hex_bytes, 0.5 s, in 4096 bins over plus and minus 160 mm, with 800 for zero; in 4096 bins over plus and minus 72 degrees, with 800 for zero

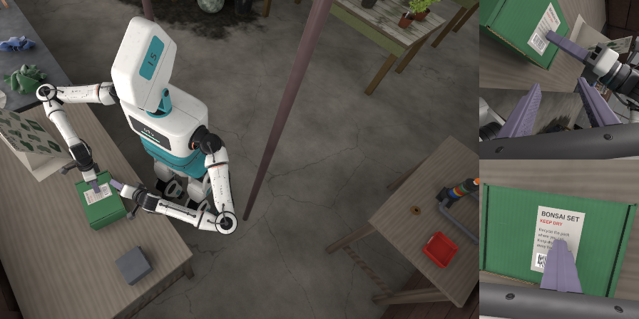R -582 1233 526, -1 97 -25, -54 21 82, 0. L -432 1110 505, -71 49 50, -61 -78 -10, 60. Base. Camera 1329, 8 85 51, 100 -10 0

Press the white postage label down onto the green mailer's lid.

78F7D8769800800800FFF7EC82F7A682B80B80187D800800800
